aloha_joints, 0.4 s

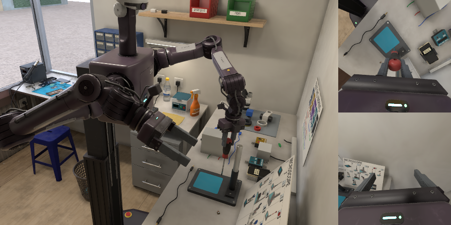R joints 102 129 -62 140 -57 3 -79, 399 -441 527, 90 -6 -42, 2 -98 19, 110. L joints 107 19 -113 92 -71 18 110, 493 57 247, -2 -2 -100, 79 61 -3, 31. Torso joints 829. Base. Camera 485 -969 904, -22 86 -46, 96 27 3
[1.875, 0.324, -1.980, 1.598, -1.234, 0.307, 1.917, 0.28, 1.780, 2.244, -1.089, 2.450, -0.998, 0.047, -1.382, 1.00, 0.829, 0.000, 0.000, 0.000]

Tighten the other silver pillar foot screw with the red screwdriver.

[1.842, 0.328, -1.991, 1.445, -1.239, 0.321, 2.372, 0.20, 1.781, 2.245, -1.086, 2.448, -0.999, 0.050, -1.383, 1.00, 0.828, 0.000, 0.000, 0.000]
